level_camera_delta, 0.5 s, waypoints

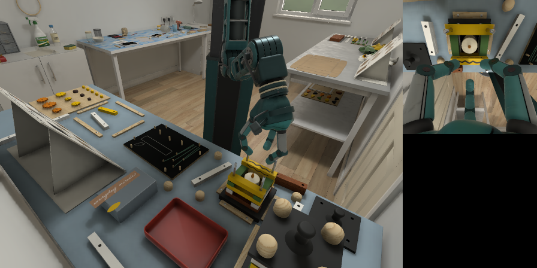R 171 350 416, 0 100 0, -39 0 92, 45, tips 0 -31 153, 27 16 152, -27 15 153. Base. Camera 501, 2 58 81, 100 -3 0

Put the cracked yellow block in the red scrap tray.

R500556500500500500499t500500500i500500500m500500500 B500500500
